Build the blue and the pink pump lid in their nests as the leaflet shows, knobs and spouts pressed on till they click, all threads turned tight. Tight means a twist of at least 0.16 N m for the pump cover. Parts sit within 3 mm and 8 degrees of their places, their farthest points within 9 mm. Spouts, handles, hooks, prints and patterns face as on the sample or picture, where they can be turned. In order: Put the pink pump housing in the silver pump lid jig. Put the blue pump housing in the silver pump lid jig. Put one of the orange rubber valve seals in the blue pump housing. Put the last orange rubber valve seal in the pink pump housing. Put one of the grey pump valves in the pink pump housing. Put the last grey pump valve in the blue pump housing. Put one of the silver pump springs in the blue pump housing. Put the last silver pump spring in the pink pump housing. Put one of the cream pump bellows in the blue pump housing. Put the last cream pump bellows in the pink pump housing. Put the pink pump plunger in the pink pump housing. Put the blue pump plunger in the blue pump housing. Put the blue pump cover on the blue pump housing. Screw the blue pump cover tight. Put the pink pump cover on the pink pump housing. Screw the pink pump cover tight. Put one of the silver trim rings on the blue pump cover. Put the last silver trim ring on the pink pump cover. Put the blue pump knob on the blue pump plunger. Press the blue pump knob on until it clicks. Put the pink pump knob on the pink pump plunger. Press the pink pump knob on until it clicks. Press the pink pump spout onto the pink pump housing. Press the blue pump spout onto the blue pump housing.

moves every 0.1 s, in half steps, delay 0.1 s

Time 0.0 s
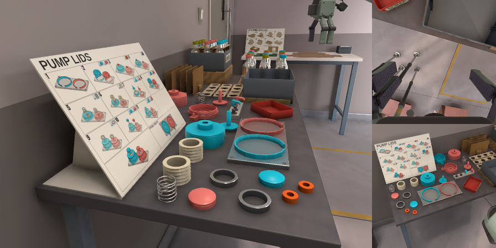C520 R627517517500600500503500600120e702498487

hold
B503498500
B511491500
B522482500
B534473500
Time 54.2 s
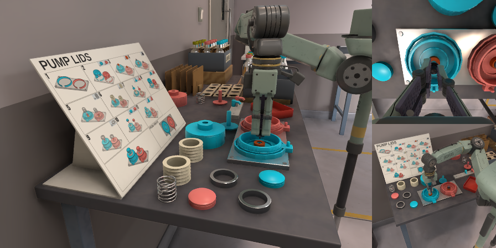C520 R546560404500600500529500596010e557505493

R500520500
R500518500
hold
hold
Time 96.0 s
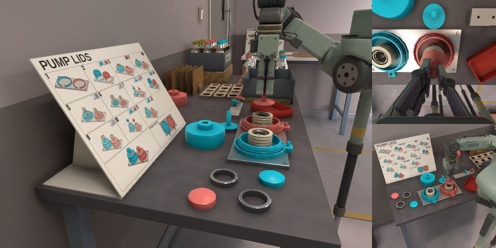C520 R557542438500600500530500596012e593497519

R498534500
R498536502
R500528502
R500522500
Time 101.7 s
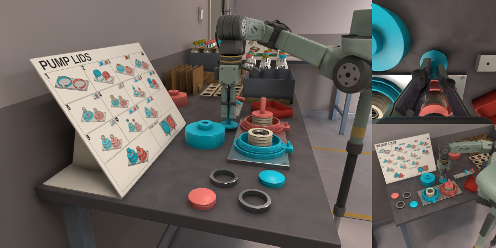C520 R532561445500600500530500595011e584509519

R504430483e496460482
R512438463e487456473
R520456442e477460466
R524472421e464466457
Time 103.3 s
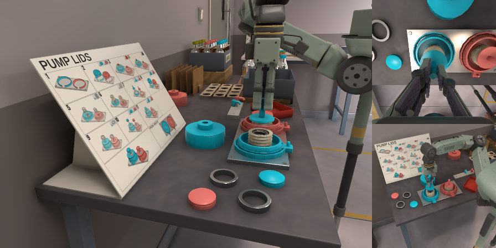C520 R546542404500600500530500595011e560497492

R500518500
R498534500
R498536500
R500528500
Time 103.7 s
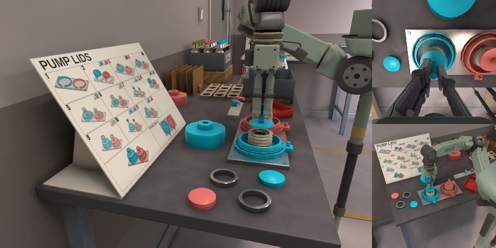C520 R546546404500600500530500595011e560499492

R502522500
R500518500
R498512500
hold
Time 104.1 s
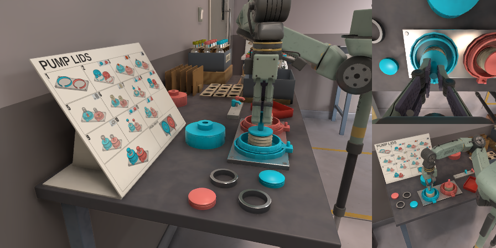C520 R546551404500600500530500596011e559501492

hold
R500500502500500500514
hold
hold
hold
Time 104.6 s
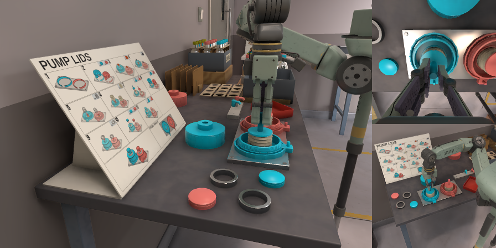C520 R546551404500600500530500596017e559501493

hold
hold
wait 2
R500478500
R500454500500498500536
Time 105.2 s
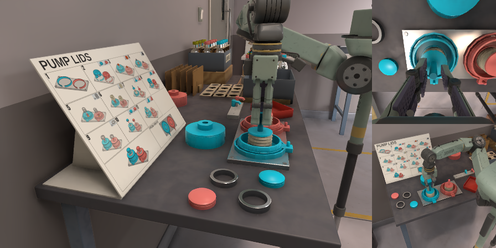C520 R546551404500600500530500596026e559501493

R498440500500496500500
R494444503500492500500e507476493
R488460505500484500500
R485480510500478500500
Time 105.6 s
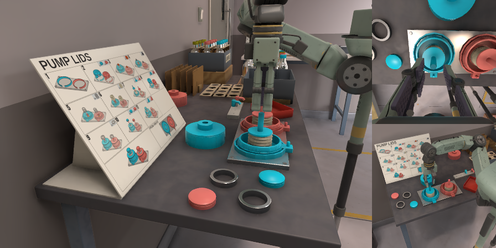C520 R545541404500600500527500596039e560498492

R479496512500470500500
R475506514502464500500
R475508514502462500500
R473510515500460500500
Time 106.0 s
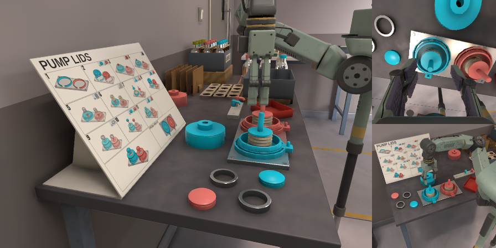C520 R541538407500600500507500600062e559501492

R473508515500460500500e499516508
R473508515500460500500e511494511
R473508515500460502500e509496509
R474510517500460502500e501512508
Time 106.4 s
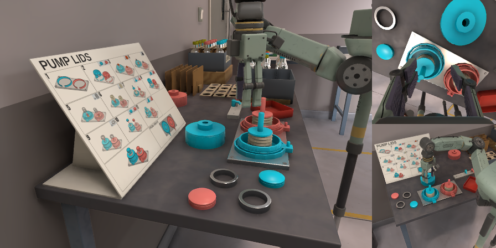C520 R536540410501600500479500598062e558504494

R474512517500460500500e499514508
R472514517500460500500e507498509
R474514517500460500500e505502508
R473514515500460502500e499514506
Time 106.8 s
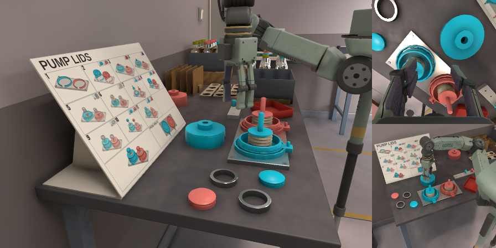C520 R530543413500600500451500587062e559505495

R473516515500460500500e501510506
R474516517500460500500e509494507
R474514517500460500500e507498507
R474514517500460502500e498512504
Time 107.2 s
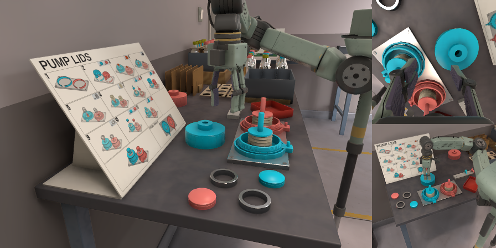C520 R525546416501600500428500570062e560506497

R471514515500460502500e494522505
R473516515500460500500e500506504
R473514515500460500500e506492503
R474514517500460500500e504498504
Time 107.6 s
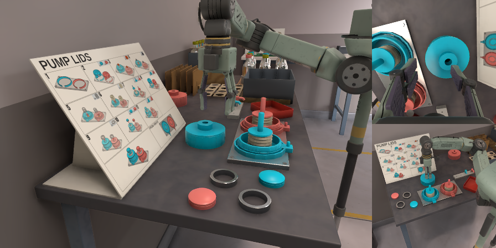C520 R519549419500600500411500546062e559509498

R475514514500462502500e498512504
R477516514500466500500e494518503
R483518510500474500500
R488520505500482500500
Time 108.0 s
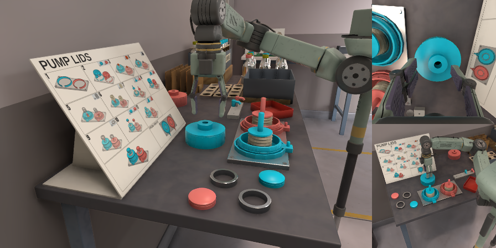C520 R514552423500600500402500522062e559510498

R494512503
hold
hold
hold
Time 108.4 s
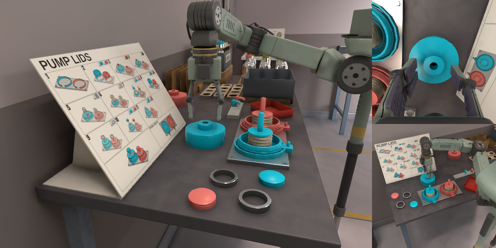C520 R512554423500600500401500514062e559512499

R500516500
R500530500
R500534500
R500528500
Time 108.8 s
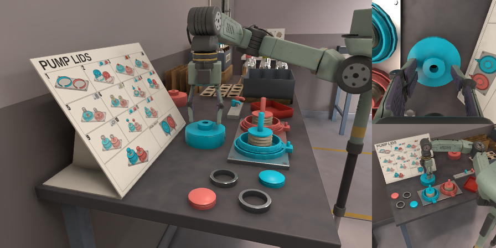C520 R512558423500600500401500514062e559514499

R502516500
hold
R500500500
R500500500500500500477
hold
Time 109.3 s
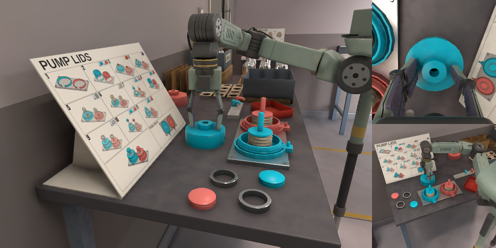C520 R513561423500600500401500514062e559516500

hold
hold
hold
hold
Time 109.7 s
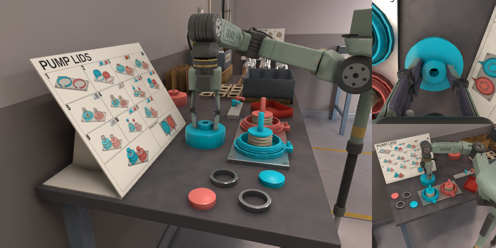C520 R513561423500600500401500514043e559516500

hold
hold
R500486500
R500474500e501480494
R500466500
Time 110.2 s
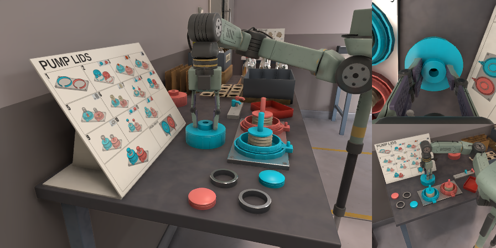C520 R513561423500600500401500514042e559516500

R500472500500498500500
R500484500500488500500
R500494500500470500500
R500498500500436500500e504488500
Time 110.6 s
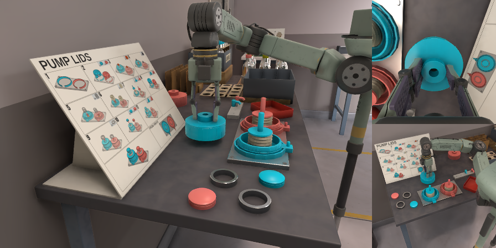C520 R513555423500600500401500511042e559513499

R500500500500404500500e504486500
R500500500500390500500
R500500500500384500500e500498500
R500502500500384500500e502494500
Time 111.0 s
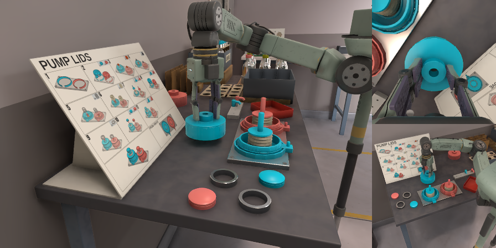C520 R513555423500600500412500453042e559513499

R500498500500384500500e502498502
R500500500500384500500e502498502
R500500500500386500500e500498500
R500500500500384500500e498506500
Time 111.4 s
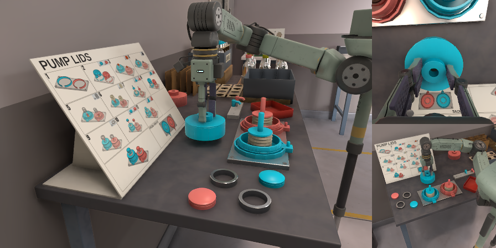C520 R512555423500600500475500403042e559512499

R500500500500388500500e502494500
R500500500500418500500e504490500
R504494500500448500500
R513480493500472500500
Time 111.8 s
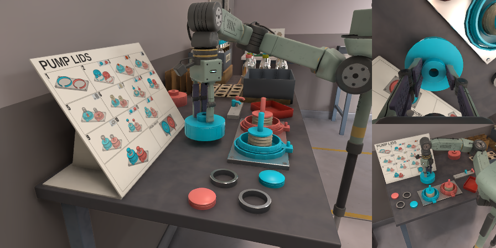C520 R512555423500600500546500411042e559511499

R525462486500482500500
R540440476500482500500e503468490
R551424469500480500500e505458485
R559414464500478500500e502454478
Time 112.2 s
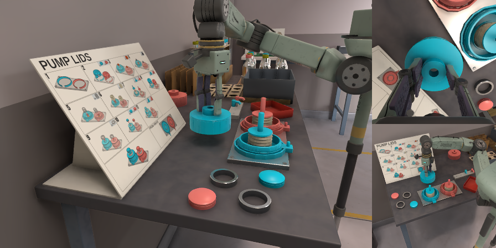C520 R517548421500600500561500421042e560508498

R563416462500476498500e500460476
R565436461500474498500e498468476
R565462463500474498500e496480480
R567482461500474498500e494488480
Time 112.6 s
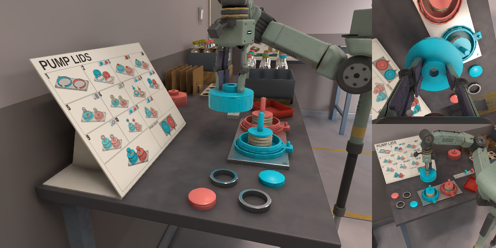C520 R530531413499600500574501432042e560500493

R569494461500474498500e490494479
R555502466500478500500e490498483
R538508476500484500500e491502489
R521524488e494510499
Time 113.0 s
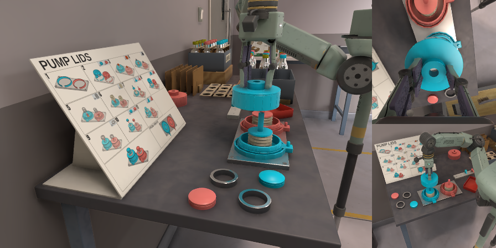C520 R543529406499600500585501447042e558498489

R510540495500496498500e494516505
R502550500
R500544500
R500526500
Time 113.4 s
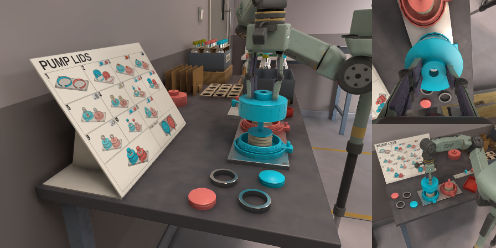C520 R546537404500600501587500450042e557501490

R500510500
hold
hold
R498512500
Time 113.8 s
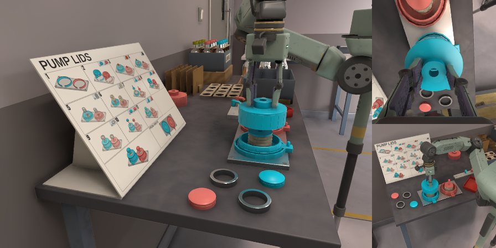C520 R546540404500600500587500450042e556503490

R498522500
R500526500e501508506
R500520500
R500518500
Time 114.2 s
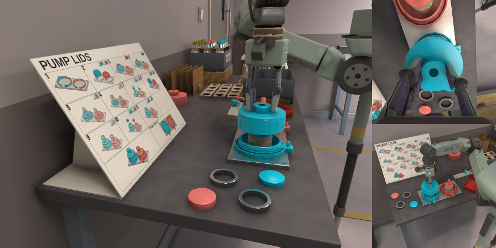C520 R546544404500600500587500450042e556505491

R500516500
R500518500
R500518500
R500518500
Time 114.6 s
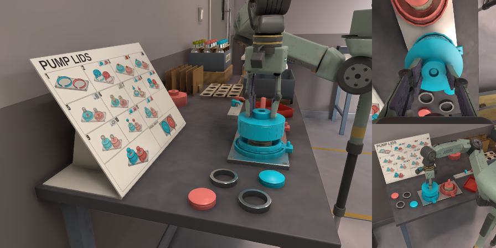C520 R546547404500600500587500450042e556506491

R500518500
R500518500
R500516500
R500510500e502498504
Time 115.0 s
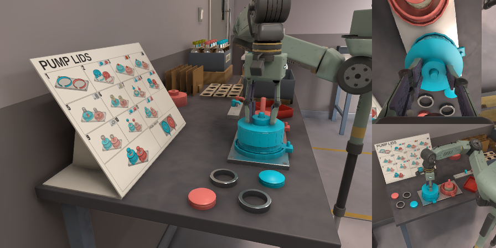C520 R546551404500600500587500450042e555509492

hold
hold
hold
R500502500500530500500
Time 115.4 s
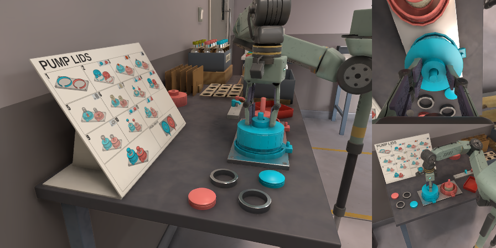C520 R546552404500600500587500450042e555508492

R500502500500564500500e513474505
R500502500500594500500e521458506
R500502500500608500500
R500502500500614500500e510480503
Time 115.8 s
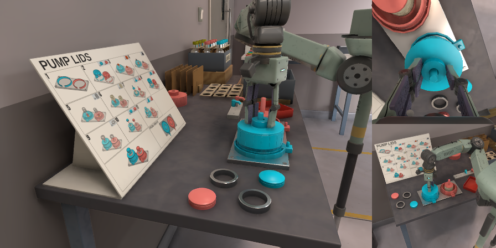C520 R546552404500600500561500421042e558503492

R500502502500614500500e500502502
R500502502500618500500e500502500
R500502500500618500500e498506502
R500502500500618500500e500500500
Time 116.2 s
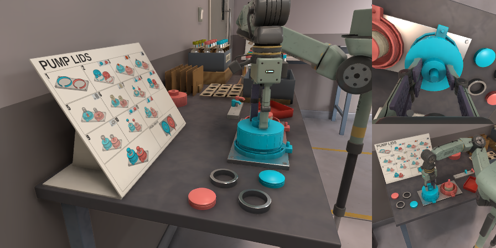C520 R546553404500600500484500401042e559501493

R500502500500616500500e498504500
R500502500500614500500e498506500
R500502500500618500500e500500500
R500502500500618500500e498506500
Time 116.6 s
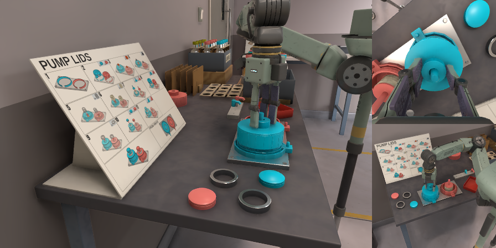C520 R546553404500600500417500444042e559501493

R500502500500616500500
R500502500500618500500e500500500
R500502500500616500500e500500502
R500502500500616500500e498504500
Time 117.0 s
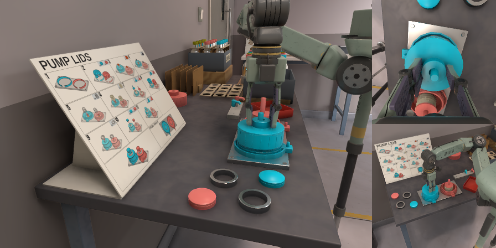C520 R546553404500600500403500525042e559500493

R500502500500616500500e498504500
R500502500500616500500e500500500
R500502500500616500500e498504498
R500502498500616500500e500500500
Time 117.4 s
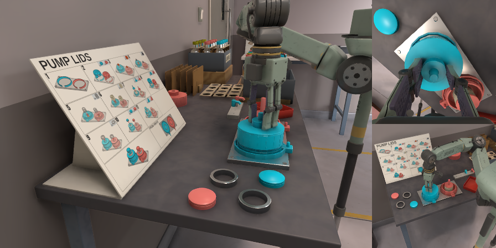C520 R546553404500600500453500588042e559501493

R500502498500616500500e498502498
R500502498500616500500e498504500
R500502500500616500500e500500500
R500502500500618500500e500500498
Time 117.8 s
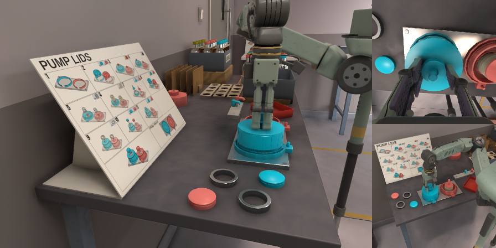C520 R546553404500600500532500595042e559501493

R500502500500616500500e504492500
R500502500500602500500
R500502500500582500500
R500502500500548500500
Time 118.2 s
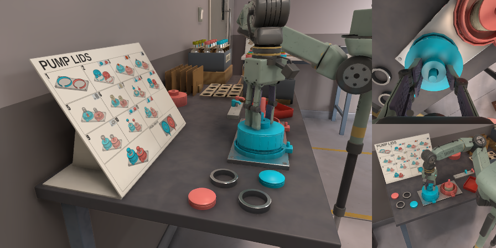C520 R546553404500600500591500542042e560499493

hold
hold
hold
R500502500500498500511
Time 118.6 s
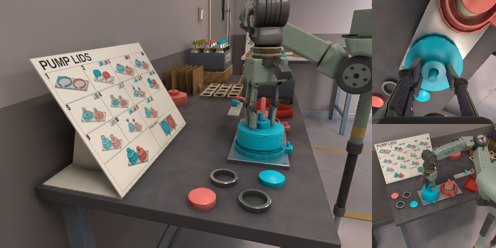C520 R546553404500600500598500522042e562496493

hold
hold
R500500498500500500500
R500500498500484500500
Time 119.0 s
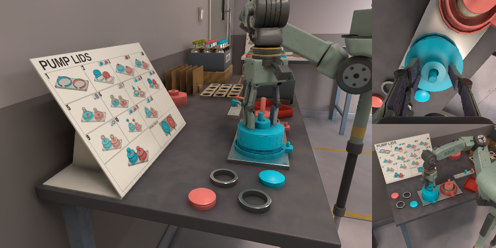C520 R546553404500600500597500523054e562497493

R500500500500452500500
R500500500500420500500
R500500500500398500500e478544496
R500500500500388500500
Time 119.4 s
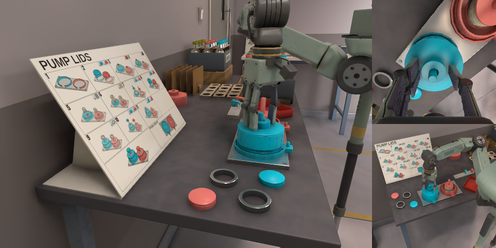C520 R546553404500600500587500550054e559501493

R500500500500384500500
R500500500500382500500e487526495
R500500500502382502500e494510497
R500500500502382502500e500494498
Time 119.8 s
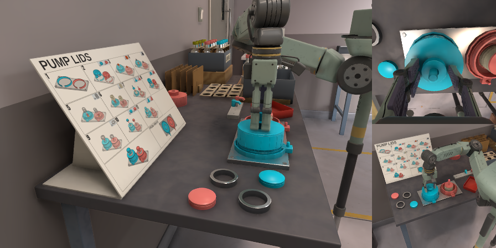C520 R546553404500600499524501597054e555510492

R500502500500384500500e498506498
R498500500500384500500e502498502
R500500500500386500500e500500500
R500500500500382500500e502492500
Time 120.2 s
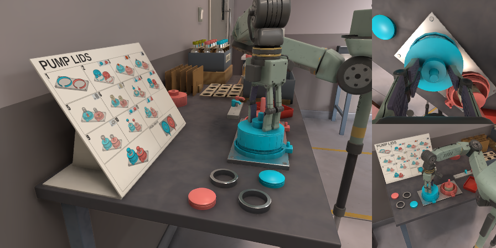C520 R546553404500600500444500583054e555511492

R500500500500384500500e498504498
R500500500500382500500e500500498
R500500500500382500500e502496500
R500500500500386500500e502494500
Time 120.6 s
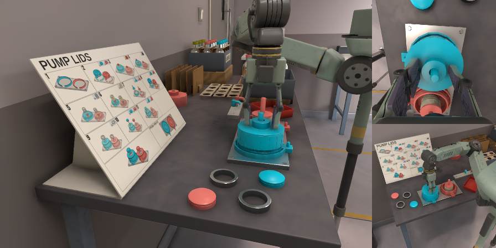C520 R546553404500600500401500514054e555510492

R500500500500382500500e500500500
R500500500500382500500e500500500
R500500500500384500500e498504500
R500500500500384500500e498504500
